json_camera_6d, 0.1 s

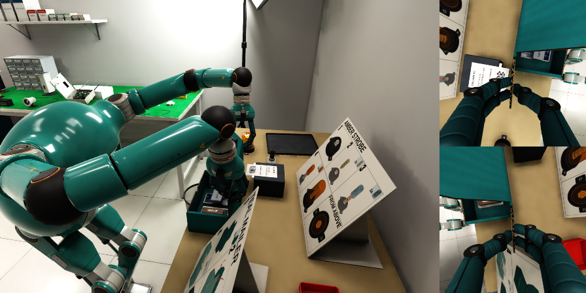R 27 125 656, 13 72 68, 95 9 -28, 0, tips 0 -6 144, 12 8 146, -12 8 146. L 82 -7 917, 3 97 22, -100 1 8, 0, tips 0 5 145, 12 -9 146, -12 -9 146. Base. Camera 615, -2 -88 -48
{"right": {"position": [0.027, 0.125, 0.656], "rotation": [0.266, -0.684, 0.679, 0.955, 0.091, -0.283], "gripper": 0.000, "thumb": [0.000, -0.006, 0.144], "index": [0.012, 0.008, 0.146], "middle": [-0.012, 0.008, 0.146]}, "left": {"position": [0.082, -0.007, 0.917], "rotation": [-0.079, 0.225, -0.971, -0.996, 0.015, 0.084], "gripper": 0.000, "thumb": [0.000, 0.005, 0.145], "index": [0.012, -0.009, 0.146], "middle": [-0.012, -0.009, 0.146]}, "base": [0.000, 0.000, 0.000]}

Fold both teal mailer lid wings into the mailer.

{"right": {"position": [0.020, 0.124, 0.659], "rotation": [0.430, -0.659, 0.618, 0.887, 0.179, -0.426], "gripper": 0.000, "thumb": [0.000, 0.013, 0.133], "index": [0.012, -0.007, 0.138], "middle": [-0.012, -0.008, 0.138]}, "left": {"position": [0.073, -0.007, 0.917], "rotation": [0.096, 0.212, -0.972, -0.992, 0.097, -0.077], "gripper": 0.000, "thumb": [0.000, -0.014, 0.133], "index": [0.012, 0.008, 0.138], "middle": [-0.012, 0.007, 0.139]}, "base": [0.000, 0.000, 0.000]}
